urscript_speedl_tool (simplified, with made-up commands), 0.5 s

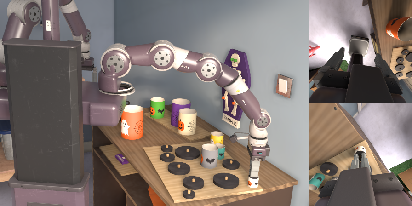R 401 743 1358, 0 100 0, -3 0 -100, 9. L -305 533 1742, 0 100 0, 100 0 -8, 94. Base. Camera 807, 1 33 94, 100 -3 0

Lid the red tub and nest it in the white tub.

right: speedl(in_tool([0.001, -0.001, 0.001, 0.00, 0.00, 0.00]), a=5)
right: rq_move(254)
left: speedl(in_tool([0.000, 0.000, 0.000, 0.00, 0.00, 0.00]), a=5)
left: rq_move(0)
set_base([0.000, 0.000, 0.000])
